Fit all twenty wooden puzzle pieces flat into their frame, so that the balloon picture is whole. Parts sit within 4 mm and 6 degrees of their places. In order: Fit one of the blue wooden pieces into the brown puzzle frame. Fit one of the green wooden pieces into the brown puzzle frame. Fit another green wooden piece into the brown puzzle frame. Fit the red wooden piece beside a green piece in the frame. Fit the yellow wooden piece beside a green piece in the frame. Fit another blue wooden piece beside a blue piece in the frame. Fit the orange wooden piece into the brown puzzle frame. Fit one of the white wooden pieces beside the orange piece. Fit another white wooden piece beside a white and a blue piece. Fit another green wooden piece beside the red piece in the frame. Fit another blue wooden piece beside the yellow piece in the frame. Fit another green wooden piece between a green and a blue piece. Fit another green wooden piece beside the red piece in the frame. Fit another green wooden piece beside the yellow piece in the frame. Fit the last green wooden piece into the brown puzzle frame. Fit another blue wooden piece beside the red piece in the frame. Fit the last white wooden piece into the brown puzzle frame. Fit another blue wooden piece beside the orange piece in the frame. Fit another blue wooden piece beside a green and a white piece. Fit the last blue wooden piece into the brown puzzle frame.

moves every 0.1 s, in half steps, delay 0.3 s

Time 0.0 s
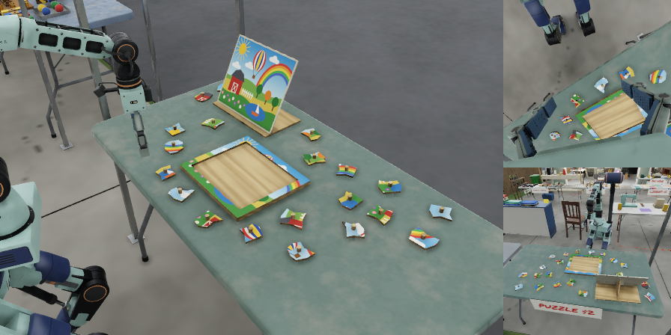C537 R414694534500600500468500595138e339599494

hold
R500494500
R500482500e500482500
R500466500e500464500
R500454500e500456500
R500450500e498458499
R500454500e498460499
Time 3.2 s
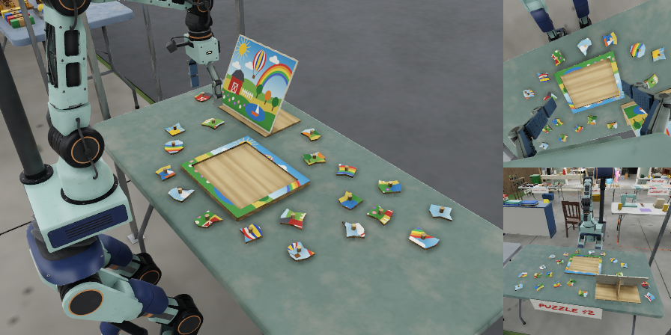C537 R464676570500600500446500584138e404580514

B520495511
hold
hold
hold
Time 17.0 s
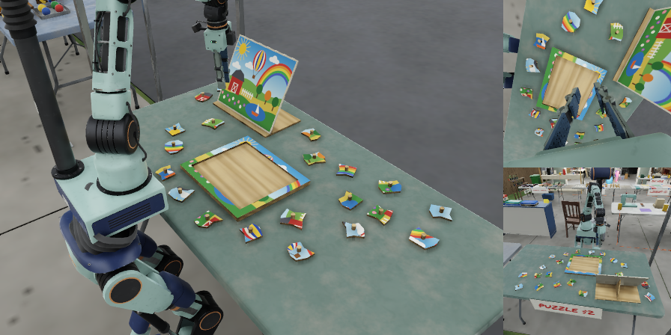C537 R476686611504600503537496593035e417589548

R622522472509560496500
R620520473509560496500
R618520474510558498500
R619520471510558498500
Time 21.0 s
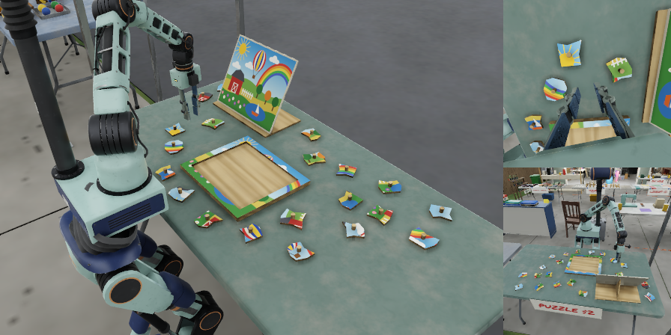C537 R428736648502600500564498577035e397616581

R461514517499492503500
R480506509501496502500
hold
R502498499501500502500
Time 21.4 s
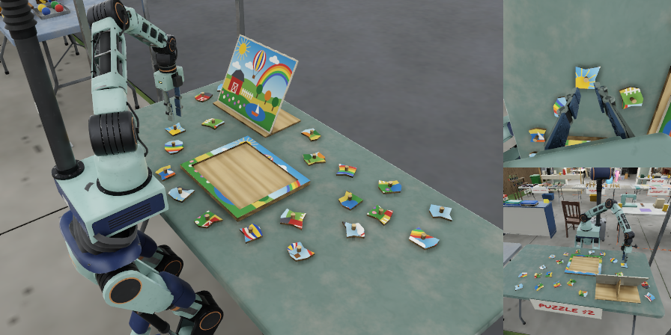C537 R414740654501600499556500583035e393622584

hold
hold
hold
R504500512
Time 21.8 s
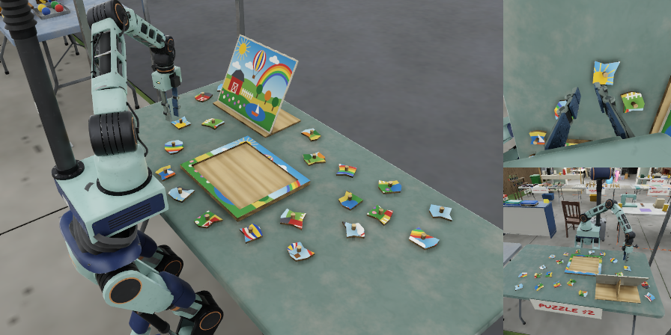C537 R414740654500600500555500583035e393622584

R509500528
R516502540
R520500550
R519500545
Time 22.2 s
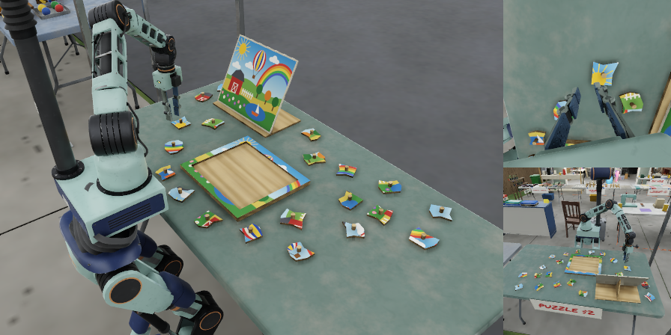C537 R414740657500600500555500583035e394624585

R513500532
R507500517
hold
hold
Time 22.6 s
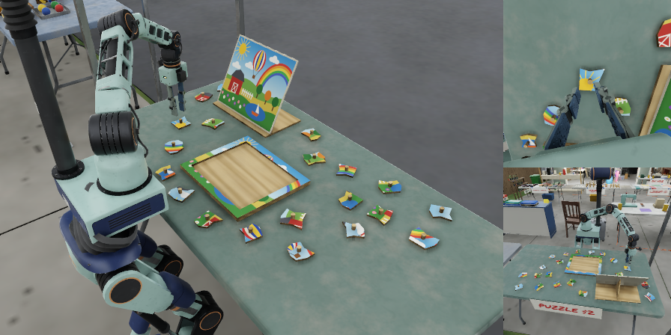C537 R418740666500600500555501583035e398632590

hold
hold
R498518501
R497538499
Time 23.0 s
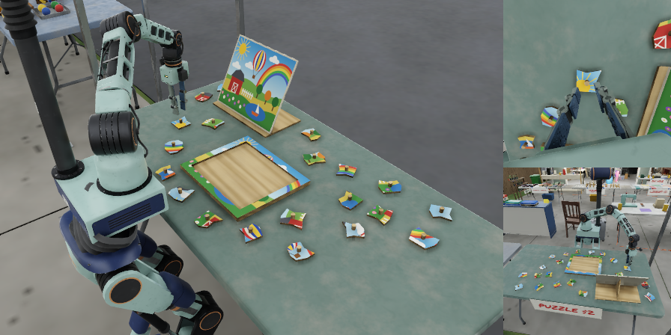C537 R419740667500600500555500583035e398632590

R497556499
R499560498
R500540500
R500514500
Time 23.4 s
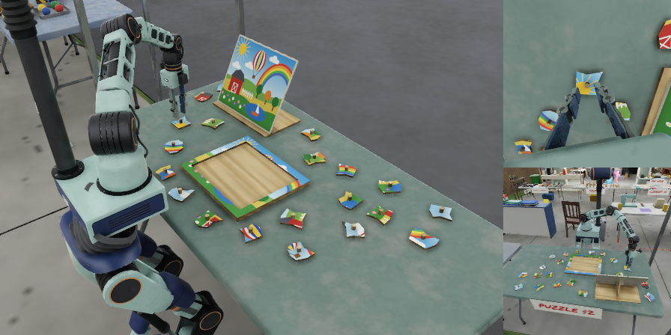C537 R418747667500600500555500583035e398636592

hold
R500500500
hold
R500502500
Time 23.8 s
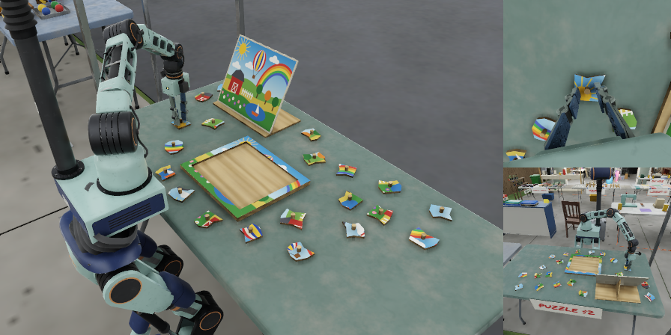C537 R418753667500600500555500583035e398639593

R500506500
R500508500
R500508500
R500500500
hold
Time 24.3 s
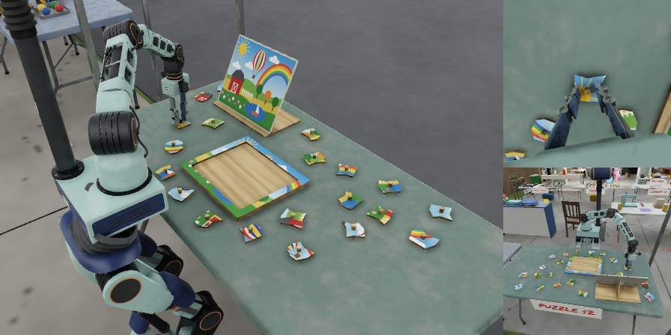C537 R418753667500600500555500583035e398640593

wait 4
R500498500
R500496500500500500466
hold
hold
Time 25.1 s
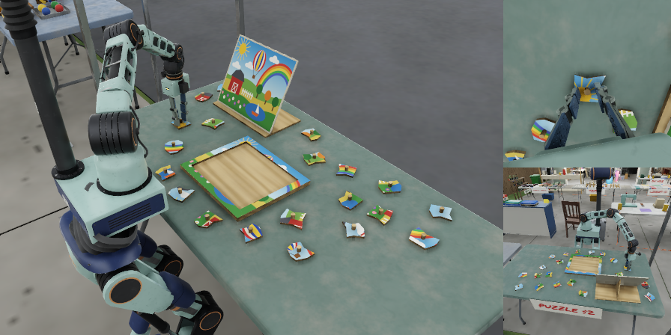C537 R418753667500600500555500583035e398640593

hold
hold
hold
hold
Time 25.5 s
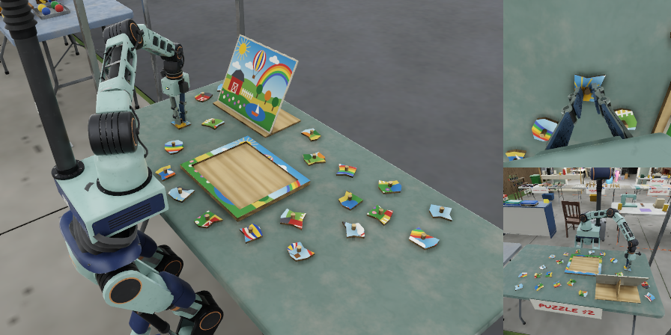C537 R418753667500600500555500583013e398639593

hold
hold
hold
hold
